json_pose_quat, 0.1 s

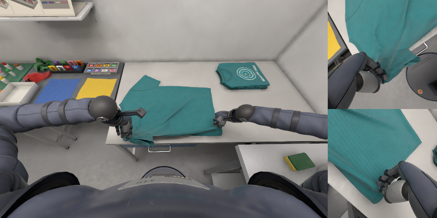R 402 -316 887, -30 -7 -95, 93 21 -31, 0, tips 15 51 119, 23 57 126, 4 58 126, -12 50 122, -28 52 109. L 295 155 1023, -50 0 -87, -87 0 50, 0, tips 13 -53 119, 21 -49 123, 2 -56 125, -12 -50 122, -27 -51 110. Base. Head 0 58. Camera 119 0 1533, 53 0 -85, 0 -100 0
{"right": {"position": [0.402, -0.316, 0.887], "rotation": [0.097, -0.617, -0.772, 0.121], "gripper": 0.000, "thumb": [0.015, 0.051, 0.119], "index": [0.023, 0.057, 0.126], "middle": [0.004, 0.058, 0.126], "ring": [-0.012, 0.050, 0.122], "little": [-0.028, 0.052, 0.109]}, "left": {"position": [0.295, 0.155, 1.023], "rotation": [0.183, 0.684, -0.682, -0.183], "gripper": 0.000, "thumb": [0.013, -0.053, 0.119], "index": [0.021, -0.049, 0.123], "middle": [0.002, -0.056, 0.125], "ring": [-0.012, -0.050, 0.122], "little": [-0.027, -0.051, 0.110]}, "base": [0.000, 0.000, 0.000], "head": [-0.001, 1.013]}

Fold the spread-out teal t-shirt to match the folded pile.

{"right": {"position": [0.383, -0.325, 0.896], "rotation": [0.118, -0.636, -0.750, 0.137], "thumb": [0.020, 0.077, 0.102], "index": [0.019, 0.033, 0.114], "middle": [0.005, 0.044, 0.119], "ring": [-0.012, 0.051, 0.122], "little": [-0.028, 0.052, 0.110]}, "left": {"position": [0.308, 0.153, 1.029], "thumb": [0.021, -0.078, 0.102], "index": [0.020, -0.032, 0.114], "middle": [0.004, -0.043, 0.120], "ring": [-0.012, -0.050, 0.121]}, "head": [-0.001, 1.011]}
